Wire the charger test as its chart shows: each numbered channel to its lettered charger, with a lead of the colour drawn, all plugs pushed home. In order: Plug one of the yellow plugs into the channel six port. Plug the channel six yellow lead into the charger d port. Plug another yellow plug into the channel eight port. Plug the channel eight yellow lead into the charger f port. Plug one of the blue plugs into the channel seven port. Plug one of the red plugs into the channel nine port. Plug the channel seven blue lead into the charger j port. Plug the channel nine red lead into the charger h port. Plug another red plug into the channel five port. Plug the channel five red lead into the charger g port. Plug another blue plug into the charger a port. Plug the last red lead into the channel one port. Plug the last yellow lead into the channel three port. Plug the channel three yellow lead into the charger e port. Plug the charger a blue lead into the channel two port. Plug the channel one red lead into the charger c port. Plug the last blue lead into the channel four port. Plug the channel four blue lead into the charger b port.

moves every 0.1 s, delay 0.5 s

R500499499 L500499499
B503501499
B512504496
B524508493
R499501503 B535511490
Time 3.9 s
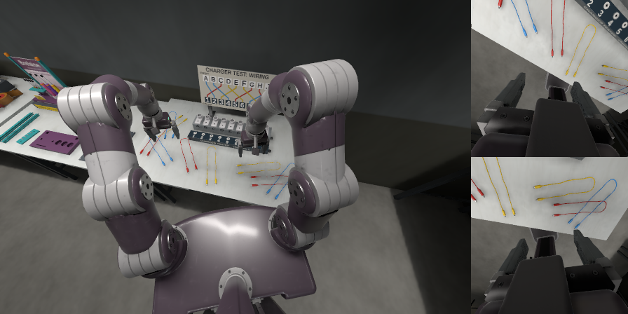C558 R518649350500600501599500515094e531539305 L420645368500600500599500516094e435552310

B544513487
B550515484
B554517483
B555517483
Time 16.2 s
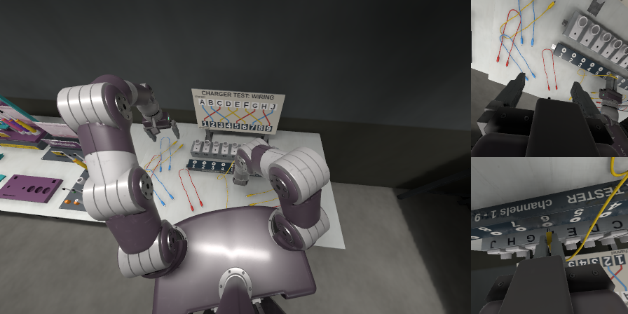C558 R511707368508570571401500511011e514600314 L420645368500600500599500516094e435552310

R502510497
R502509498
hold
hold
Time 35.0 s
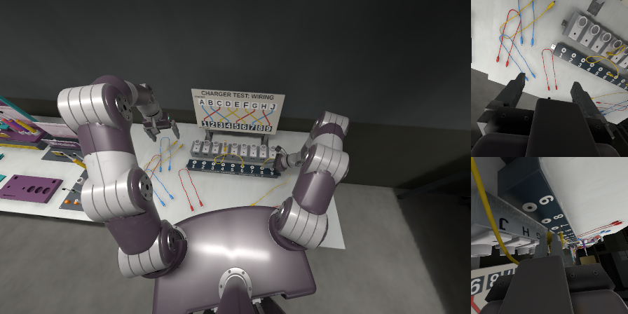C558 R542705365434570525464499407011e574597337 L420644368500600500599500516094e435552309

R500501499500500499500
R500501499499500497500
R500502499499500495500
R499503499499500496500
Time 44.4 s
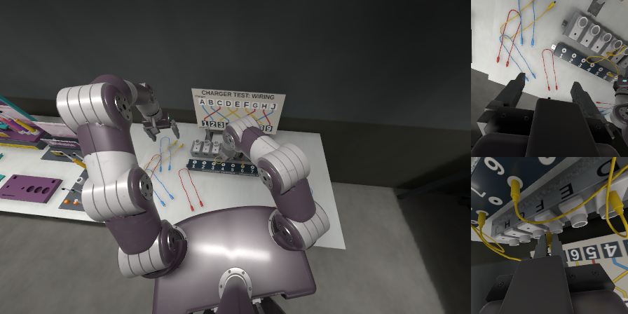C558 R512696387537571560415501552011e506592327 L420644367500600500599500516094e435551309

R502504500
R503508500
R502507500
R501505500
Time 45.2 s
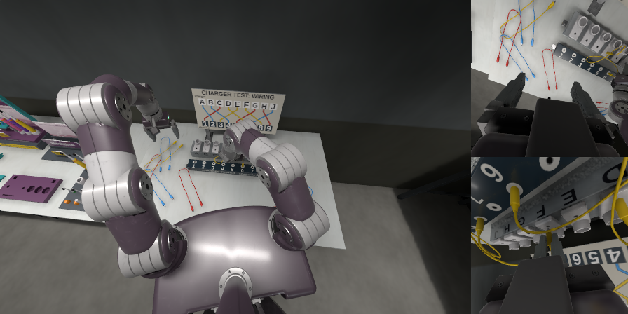C558 R513699388537571560415500552011e506595328 L420644368500600500599500516094e435551309

R502512498
R502509497
R502509497
hold
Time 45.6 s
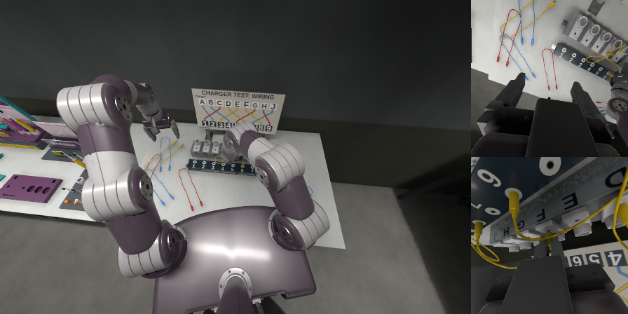C558 R513701389537570561415500552011e505598329 L420644368500600500599500516094e435552310

hold
R501504498
R501500499
hold
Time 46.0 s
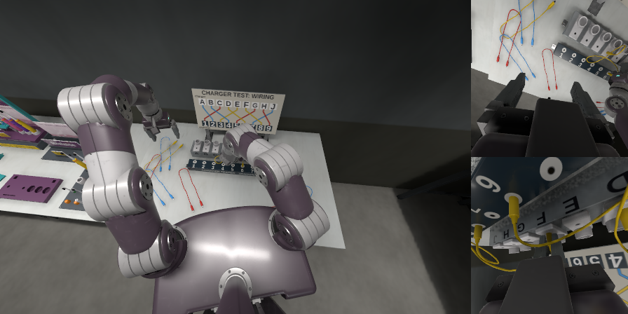C558 R513702389537569562415500552011e505599329 L420644368500600500599500516094e435552311

R501499499499500501517
hold
R501499499500500500500
hold
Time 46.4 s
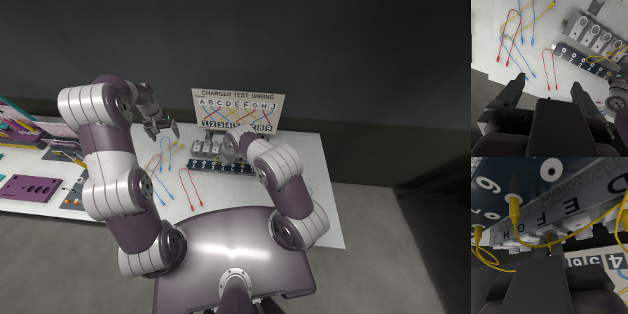C558 R513702388537570561415500552011e505598329 L420644368500600500599500516094e435552310

R500497498
R496482493499499499500
R495467485497497498500
R503463471491493496500
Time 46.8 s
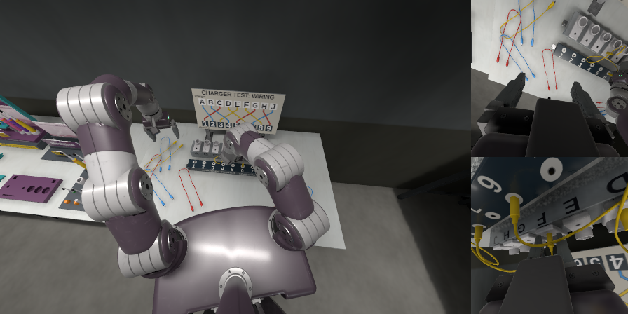C558 R513702388537571560415500552028e506598329 L420644368500600500599500516094e435551309

R514468458485490493504
R527485450482489491500
R537501447479490490500
R542509446477491491500
R543512446475491492500
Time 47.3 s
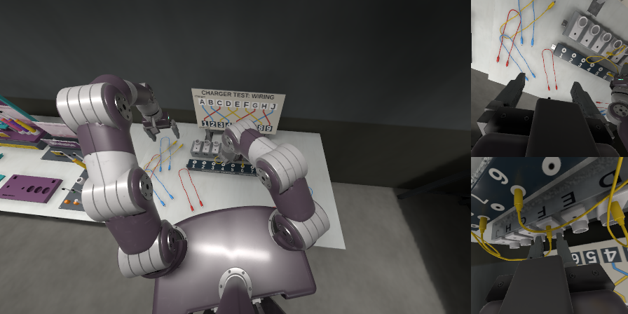C558 R511693383536572559413504548028e506585324 L420644367500600500599500516094e435551309

R543512444474492494500
R542511443473493496500
R542511443472495498500
R542511442472498500500
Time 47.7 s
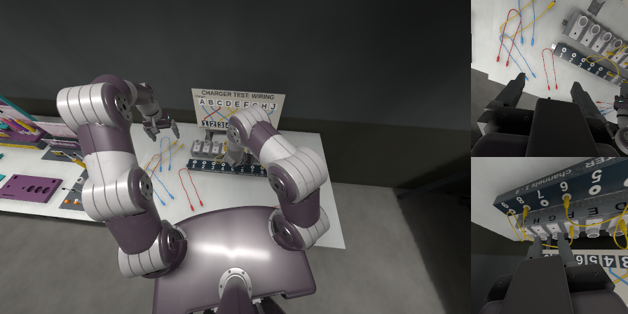C558 R523688362537582543408527529032e512573321 L420644368500600500599500516094e435552310

R541510442472500501500
R540509443472503502500
R537509445475508505500
R532508448479514509500
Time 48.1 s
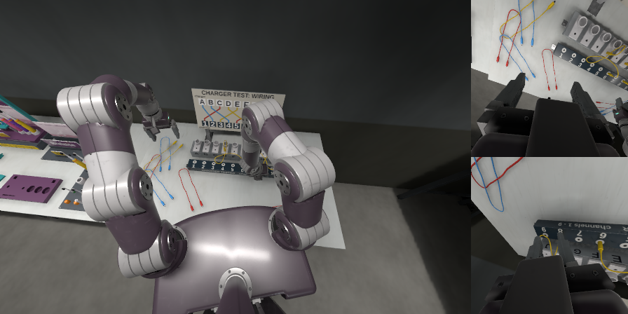C558 R541693338540591514408540503032e521572327 L420644368500600500599500516094e435552310

R527507453485520512500
R524507458491524513500
R521508462495527513500
R519509465498528512500
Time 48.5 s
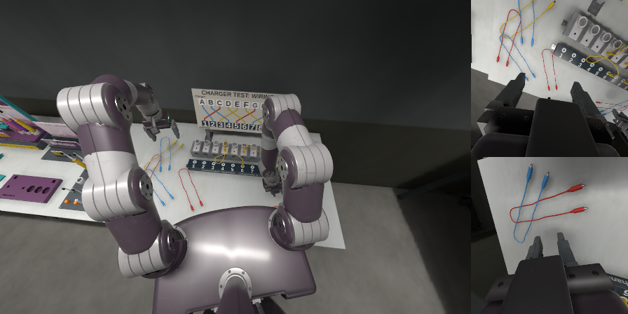C558 R559698314536590475407535489032e541579338 L420644368500600500599500516094e435552310

R519513467500529510500
R517518471501527509500
R510523482501517506500
R504525493501506502500
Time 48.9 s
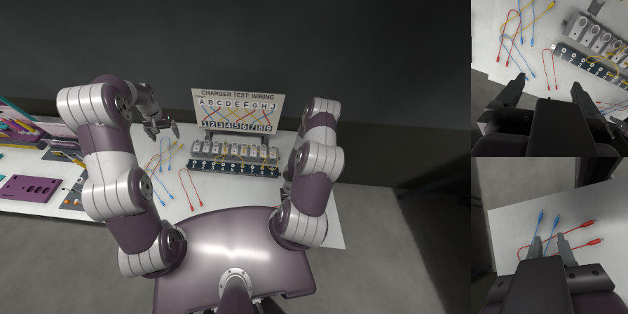C558 R570702294507587451402516515032e578585335 L420644368500600500599500516094e435551309

R500516499
R499504500
hold
hold
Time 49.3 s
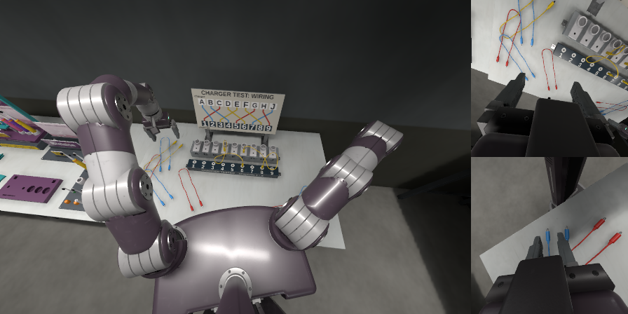C558 R578709282473585455415501553032e605593315 L420644368500600500599500516094e434552310

hold
hold
R500507500
R501514500501500499500
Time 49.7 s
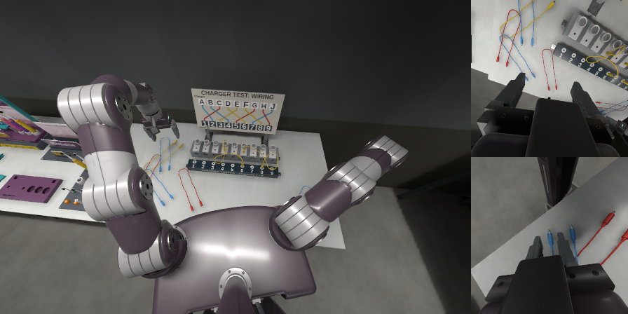C558 R579714281472585456416500554032e607597314 L420644368500600500599500516094e435552310

R501516499502500499500
R500515499
R500510500
R500505500
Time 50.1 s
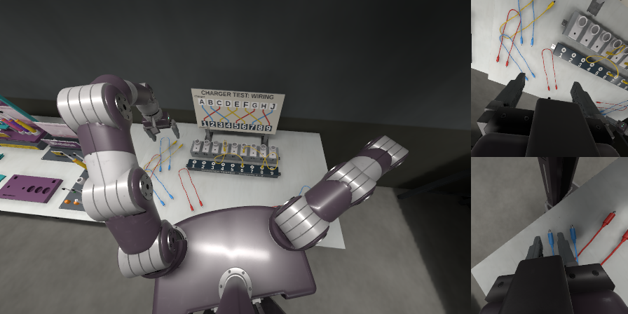C558 R579715281472585456416500554032e607599314 L420644368500600500599501516094e434552310

R500503500
R499502499
hold
hold
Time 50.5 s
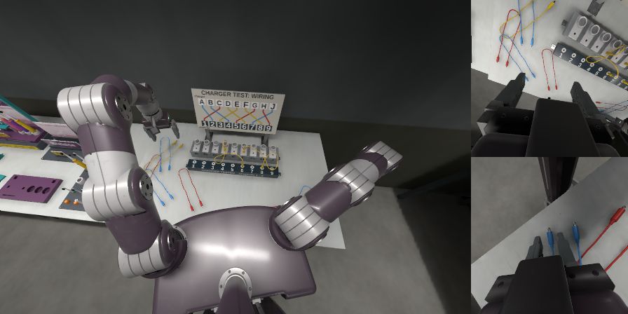C558 R579722281472586458416500554032e607605314 L420644368500600500599500516094e434552310

R499501499500500500468
hold
hold
hold
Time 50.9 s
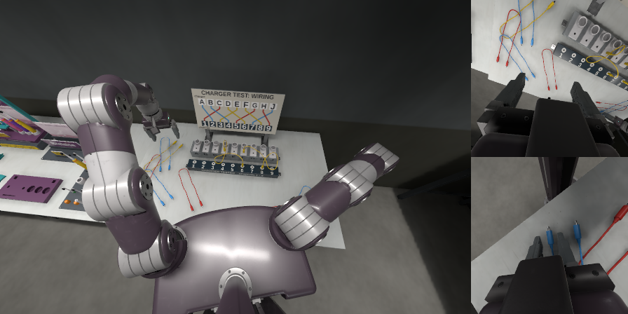C558 R580723281473586458416500554032e608606314 L420644368500600500599500516094e435552310

hold
hold
R499483499501502500500
R497465501503505499500
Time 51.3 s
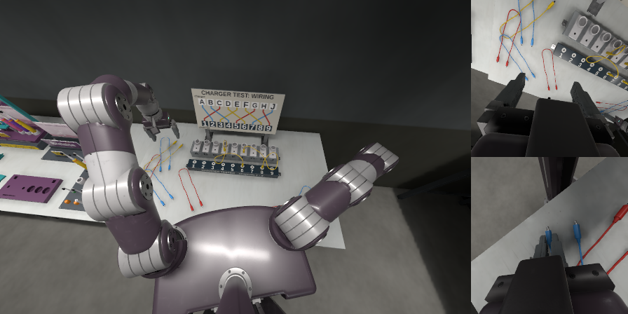C558 R580723281473586458416500554011e608606314 L420644368500600500599500516094e435552310

R492453509507512498500
R486447517511519497500
R483448521513520494500
R482452522514518491500
R482457522514513490500e458447485 Le500499500
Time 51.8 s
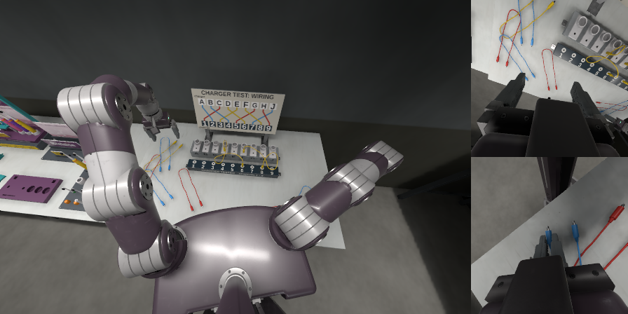C558 R579716282472588461418500557011e607597312 L420644368499600500599501516094e434552310

R483463521514507489500
R482466522513502488500
R480468530514494486500
R476472537515486484500
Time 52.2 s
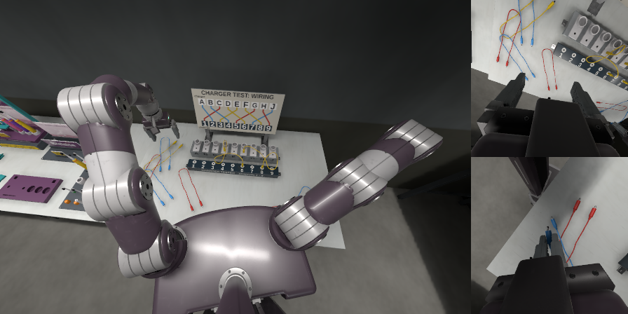C558 R573693293475596485436495577011e599570308 L420644368499600500599501516094e434552310

R473481540516481484500
R471490542517478485500e451499504
R470495545518479486500e461507522
R470498548519481487500
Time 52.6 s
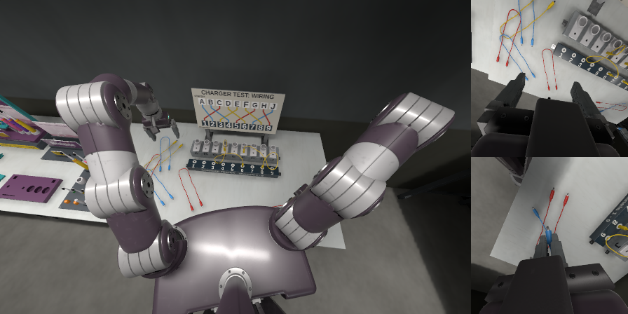C558 R566677305495600506436492576011e571550302 L420644368500600500599500516094e435551310

R467501550520483487500
R464506550521486488500
R465515547521490490500
R468524544521493492500
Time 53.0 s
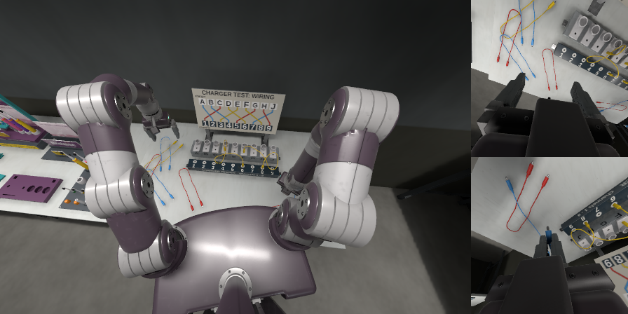C558 R554672324514594531415495552011e546549304 L420644368500600500599500516094e435551311

R471533540520496493500
R475539535518498494500
R479542529515500495500
R483542524512501497500
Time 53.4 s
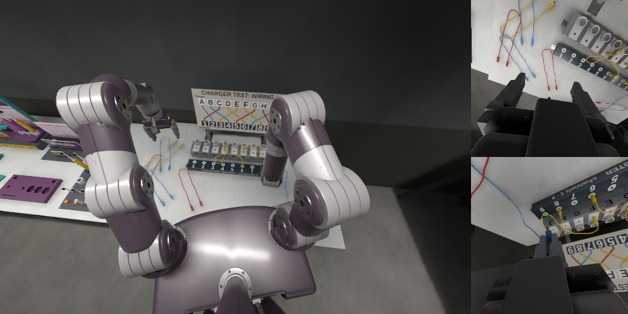C558 R539676346521577560406500533011e525562314 L420644368500600500599500516094e435551310

R491536514508501499500
R498526506504500500500
R501513501
R501504499
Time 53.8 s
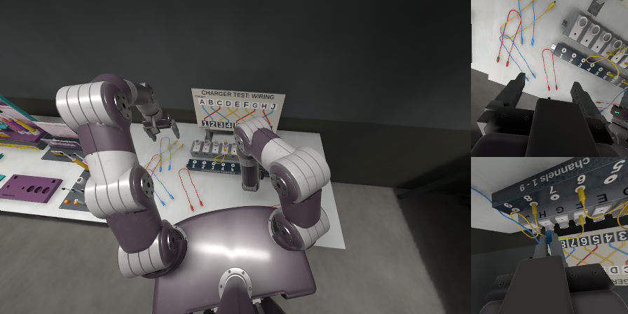C558 R528693362526556578405501531011e509592321 L420644368500600500599500516094e435551310

hold
hold
hold
hold
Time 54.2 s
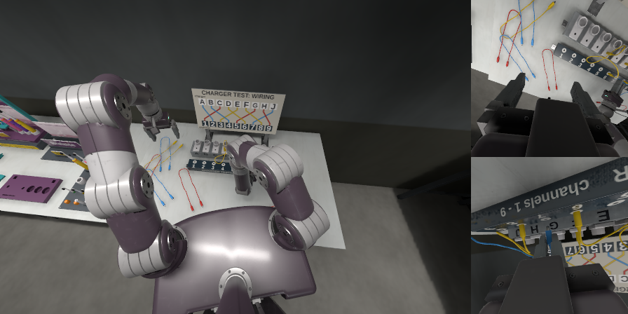C558 R526704367528550582405500532011e506607323 L420644368500600500599500516094e435551310

hold
R501502500
R502505501
R501506501
